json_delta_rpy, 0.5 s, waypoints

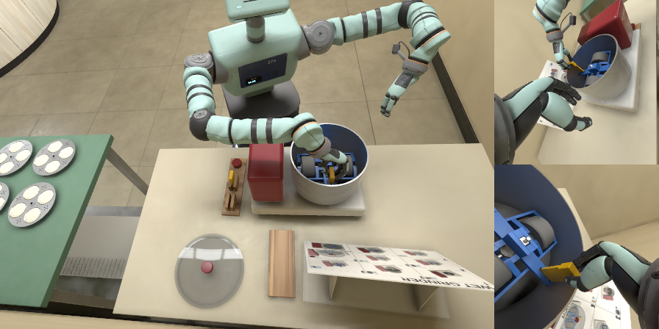R 611 68 234, 24 -12 -96, 34 94 -3, 9, tips 13 26 104, 18 47 105, 4 48 105. L 486 304 304, 5 3 -100, -53 85 0, 37, tips 13 -14 104, 18 -64 105, 3 -64 106. Base. Camera 959 -200 985, -53 3 -84, 27 95 -13

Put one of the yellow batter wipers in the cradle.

{"right": {"position": {"x": -0.1, "y": 0.5, "z": -13.2}, "grip": 0.00, "thumb": {"thumb_x": 1.0, "thumb_y": 14.0, "thumb_z": -4.7}, "index": {"index_x": -0.6, "index_y": -10.0, "index_z": -3.9}, "middle": {"middle_x": 0.2, "middle_y": -4.8, "middle_z": -2.1}}, "left": {"position": {"x": 0.0, "y": 0.1, "z": 0.0}, "thumb": {"thumb_x": 0.1, "thumb_y": 0.3, "thumb_z": 0.0}, "index": {"index_x": 0.0, "index_y": -0.1, "index_z": 0.0}, "middle": {"middle_x": 0.0, "middle_y": 0.6, "middle_z": -0.1}}, "base": {"forward": 0.1, "left": -0.1, "turn_left": 0.0}}
